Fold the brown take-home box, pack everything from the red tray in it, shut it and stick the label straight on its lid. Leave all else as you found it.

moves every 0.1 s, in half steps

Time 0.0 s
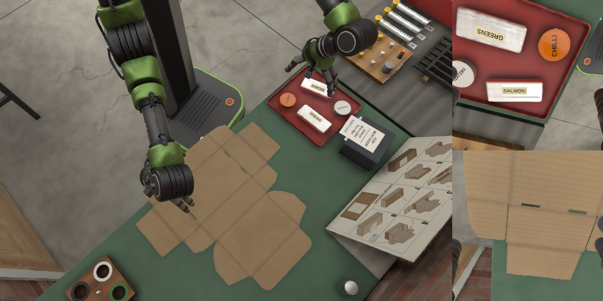C567 R451721311500600500584500445126t500425646i512574647m488574647e440647383 L556709396500600500417500555126t500575645i512426647m488426647e527623455

R500498504 L498498504
Lt500502499i500498499m500498499
Lt500510495i500490495m500490495
Lt500520488i500480489m500480489
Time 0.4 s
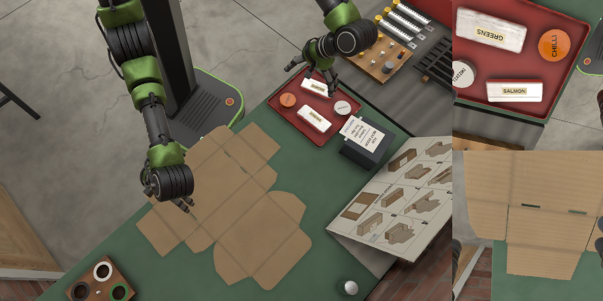C567 R451721311500600500584500445126t500425646i512574647m488574647e440647383 L556709396500600500417500555126t500581643i512421644m488421644e527623455

Lt500524484i500476485m500476485
Lt500519486i500480486m500480486
hold
hold
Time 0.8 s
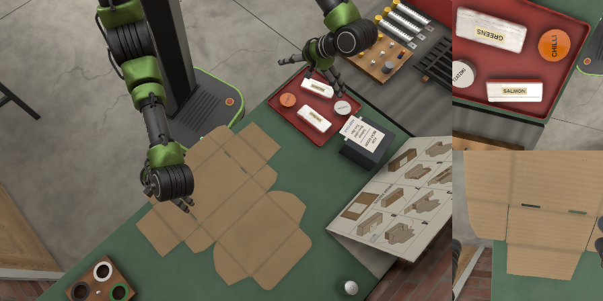C567 R451721311500600500584500445126t500425646i512574647m488574647e440647383 L556709396500600500417500555126t500602628i512399630m488399630e527623455

hold
R500498504498500498500 L500498506498502498500t500499500i500501500m500501500
R505502512495504492500 L503504506497506492500t500490506i500511506m500511506
R514508525490508479500 L507512507492514481500t500487509i500513508m500513508
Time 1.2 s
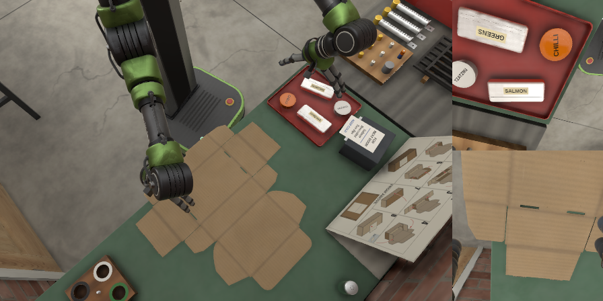C567 R452721312502600499583497444126t500425646i512574647m488574647e439648384 L557709396502600499418502557126t500598631i512404632m488404632e526624455

R528510548481516460500 L513522507487528465500t500488508i500513508m500513508
R542506570475524444500 L519526510482540450500t500488508i500512508m500512508
R553486587470530431500 L521514516479550438500t500487508i500512508m500512508
R559462593466532425500 L520496524480556430500t500489507i500511507m500511507
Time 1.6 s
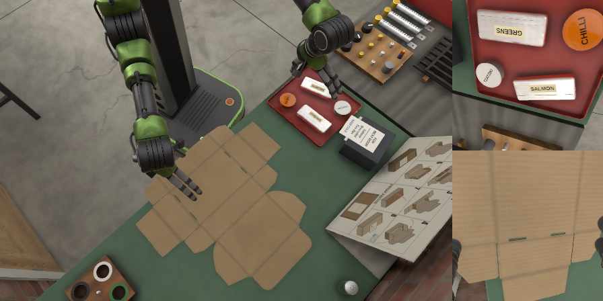C567 R459722322532593483569465436126t500425646i512574647m488574647e433655401 L561713397528595486437529572126t500582641i512418642m488418642e517637465

R559432593468532423500 L513470533482558426500t500490506i500511506m500511506
R561414589472532427500 L509446539484560426500t500491504i500511504m500511504
R568410574479534440500 L505432539489562435500t500491502i500511502m500511502
R583422559488538453500 L500432530496566450500t500487501i500512501m500512501
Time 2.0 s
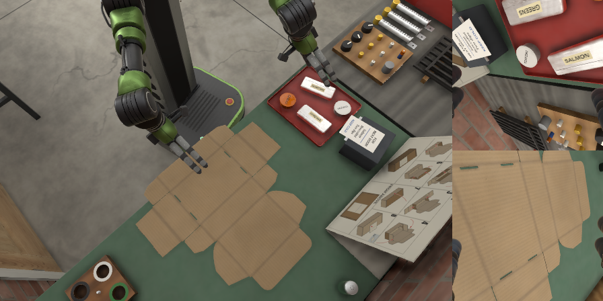C567 R470708336558571461536434434126t500425646i512574647m488574647e425658428 L563704402553577464481552583122t500571646i512432647m488432647e502651484

R605446545497542466500 L499450514504574470500t500488500i500512500m500512500
R623470538506546474500 L500470498513582489500t500489500i500512500m500512500
R635488543514546481500 L501486492518586499500t500489500i500511500m500511500
R636498555519546484500 L500494494522590504500i500505500m500505500
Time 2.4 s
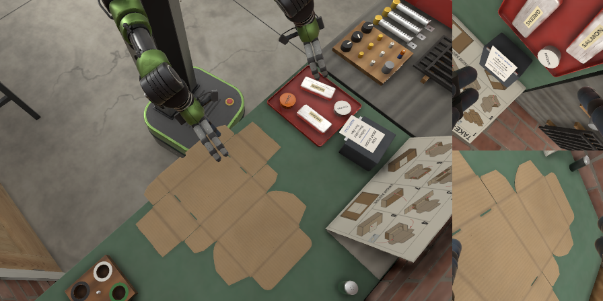C567 R490703342555565448508433426126t500425646i512574647m488574647e421657435 L562699401537576447525547585093t500556646i512446647m488446647e498654493

R630500573523544486500 L502494504524590504500t500493501i500505501m500505501
R621502588527544484500 L503492512526590502500t500498500i500503500m500503500
R610504603531540485500 L508490523526588498500t500497500i500503500
R599506615533538487500 L513490533527586494500t500486499i500511500m500511500
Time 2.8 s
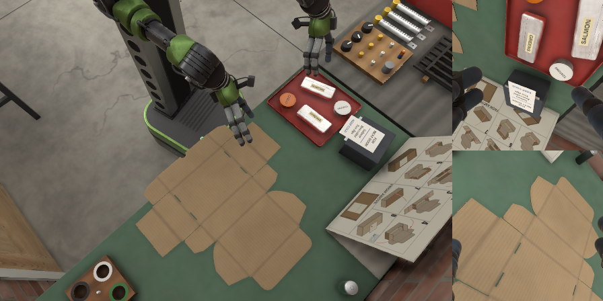C567 R510703357547569445483446418126t500425646i512574647m488574647e418657432 L563699403508585447565536567085t500551646i512450647m488449647e501654494

R588508624535534489500 L521490542529584492500t500499500i500501500m500501500
R578508629537532489500 L526490548529584488500t500488499i500510499m500510499
R567510634539528491500 L535488557531584485500t500505500i500497500m500497500
R557510637539526493500 L543488564532584481500
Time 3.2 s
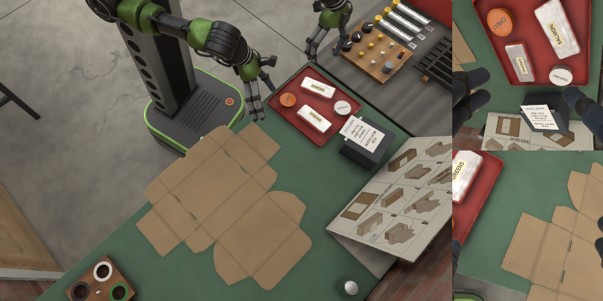C567 R523705378541578452464465413126t500425646i512574647m488574647e417657429 L567697411492592463592522533073t500545646i512455647m488455647e503654494

R548510642541524495500 L552484571536584477500t500507500i500495500m500495500
R538510646540524497500 L562482575536584475500
R530508647540522499500 L568478576538580473500
R522508644540520501500 L568478572536572475500
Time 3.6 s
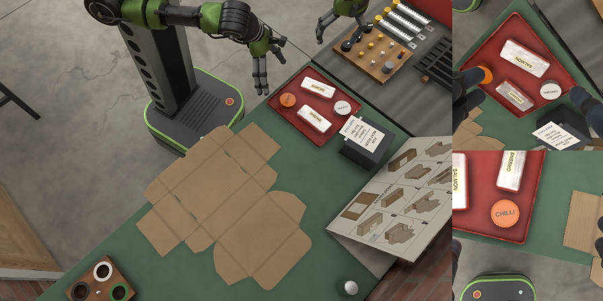C567 R529707402535587465452485414126t500425646i512574647m488574647e416657427 L577695424493599487599506489081t500550646i512451647m488451647e506653495

R515506632538516503500 L556482555528554478500
R511506611532512503500 L539486537519536486500
R506504579522508502500 L520492522511520491500
R502502546514504501500
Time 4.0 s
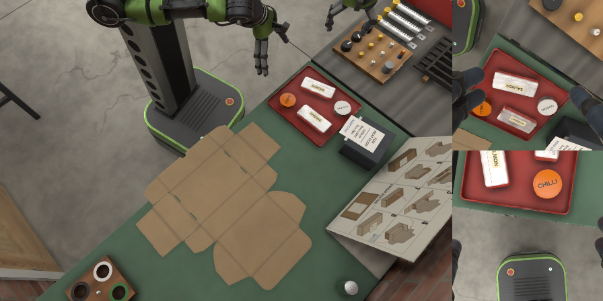C567 R530708420532592477445498416126t500425646i512574647m488574647e417657425 L584693430499600499595500469081t500550646i512451647m488451647e507653496

R500500522 L502498504
hold
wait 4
R498498502 L496498502
R496498502
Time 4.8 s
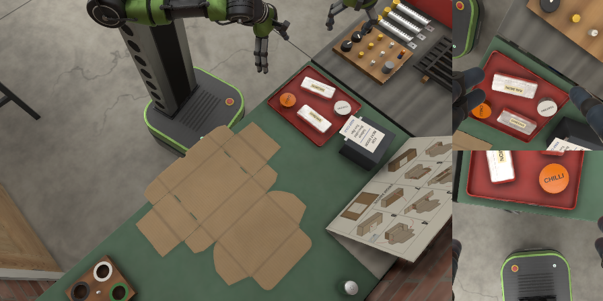C567 R530708421531593479445500416126t500425646i512574647m488574647e417657425 L584693431500600500595500468081t500550646i512451647m488451647e507653496

L496496502
hold
L498498502
hold
hold
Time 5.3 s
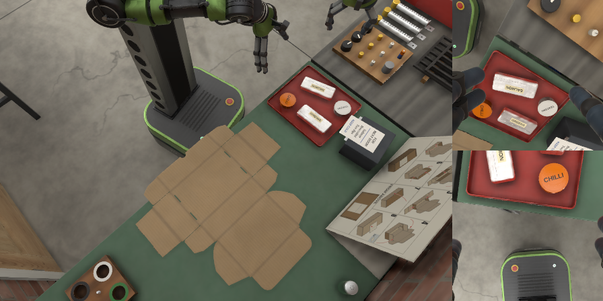C567 R530708421531593479445500416126t500425646i512574647m488574647e417657425 L584692431500600500595500468081t500550646i512451647m488451647e507653496

B501498499
B502491497
B505481493
B508470489
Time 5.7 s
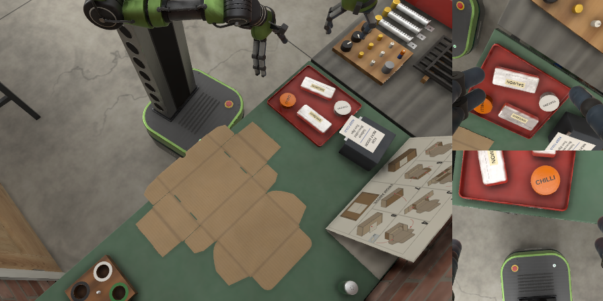C567 R528707416531593478444499417126t500425646i512574647m488574647e415657421 L582693425500600499594500467081t500550646i512451647m488451647e506653492

B511461485
B512453482
B514446480
B515441478
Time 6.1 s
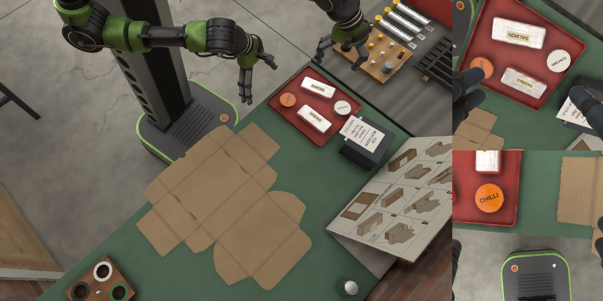C567 R517708390530593477440500420126t500425646i512574647m488574647e405657404 L571693395500600500593500462081t500550646i512451647m488451647e500653470

B516437477
B516435476
B516435476
B516437476
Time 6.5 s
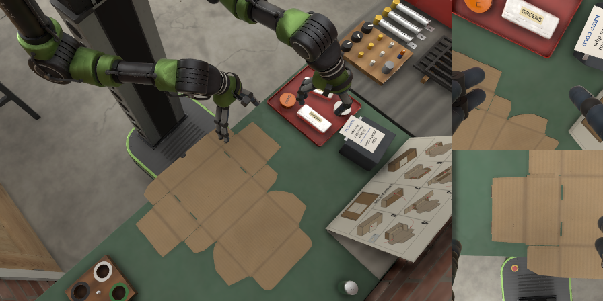C567 R500708358528593475434500425126t500425646i512574647m488574647e390657380 L555692360500600500590500456081t500550646i512451647m488451647e489653439

B515440477
B514444479
B513450481
B511458484
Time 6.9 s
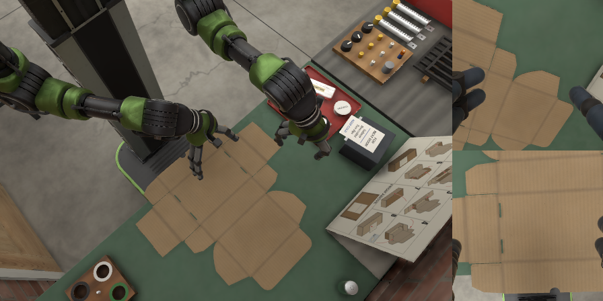C567 R484708332527593474430500429126t500425646i512574647m488574647e376657360 L539692330500600500587500450081t500550646i512451647m488451647e478653413

B509468488
B506477491
B504487495
hold
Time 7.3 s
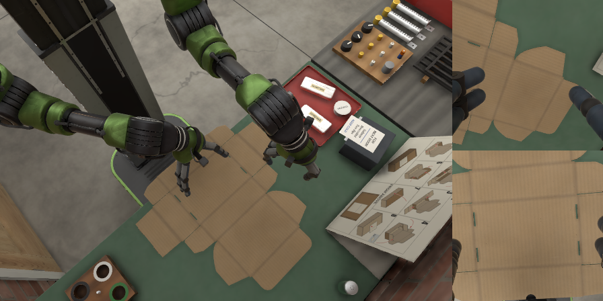C567 R478708322526593473428500430126t500425646i512574647m488574647e369657351 L533692320500600500586500448081t500550646i512451647m488451647e473653401

hold
hold
hold
hold
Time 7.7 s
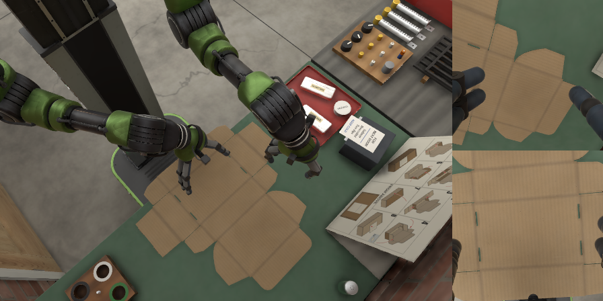C567 R479708323526593473428500430126t500425646i512574647m488574647e369657351 L534692321500600500586500448081t500550646i512451647m488451647e473653401

hold
Rt500499499i500502499m500502499
Rt500492496i500508496m500508496
Rt500482490i500518490m500518490
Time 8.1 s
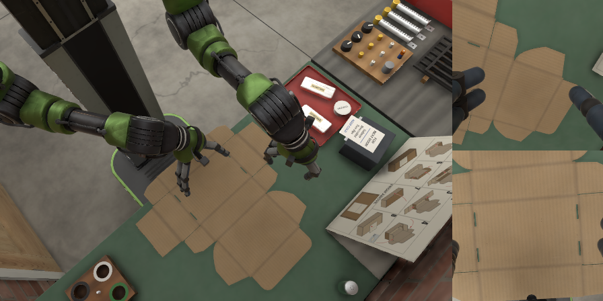C567 R479708323526593473428500430126t500421643i512578645m488578645e369657351 L533692320500600500586500448081t500550646i512451647m488451647e473653401

Rt500476484i500524485m500524485
Rt500479485i500521485m500521485
hold
hold
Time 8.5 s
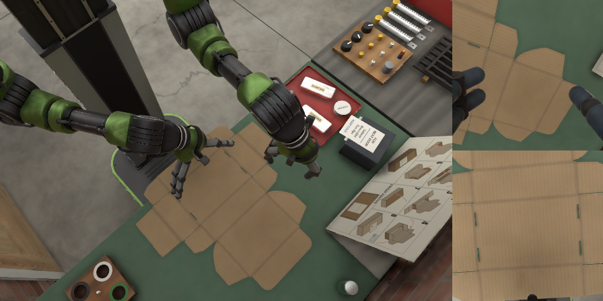C567 R479708323526593473428500430126t500397628i512600630m488600630e369657351 L534692320500600500586500448081t500550646i512451647m488451647e473653401

Rm500503498
hold
R496502506t500509506i500491505m500491506
R489512511502500502500t500513509i500487508m500487508 L502500498502500502500
R480528524506500504500i500487509m500488508 L505500490506502504500
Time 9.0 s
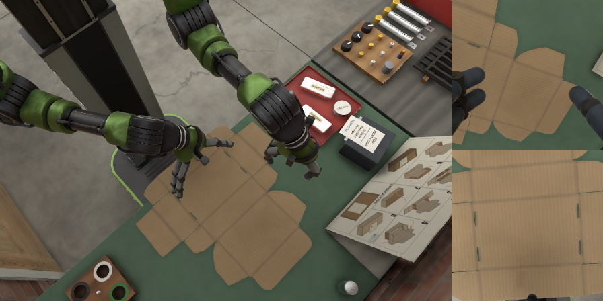C567 R478708323526593473428500430126t500404632i512593634m488595634e368657351 L534693320500600500586500448081t500550646i512451647m488451647e473653401

R467546537509500509500t500509506i500495503m500490506 L509502483509504509500
R456562551513502511500t500508505i500495504m500493505 L514502477511504511500
R447572558517502513500t500508504i500496502m500495503 L516502473513504511500
R445578564517500515500t500503502i500498502 L516502471513504513500
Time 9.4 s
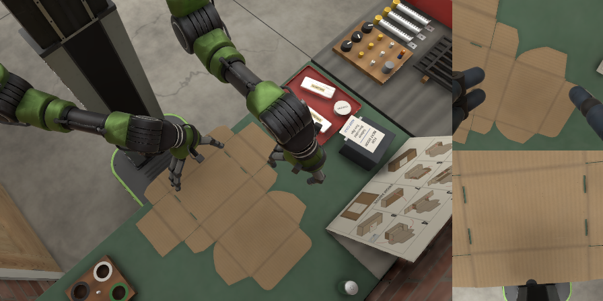C567 R472718331520596479428500431126t500414639i512585640m488585640e365657352 L536693317494600506584508447081t500550646i512451647m488451647e478650394

R443580563517500515500t500505503i500496502m500495502 L516502471515506513500
R444580566517500515500t500499500i500499500m500499500 L516502471515506513500
R447578562517502515500 L517502469513504513500
R451574556515502513500 L517502469513504513500
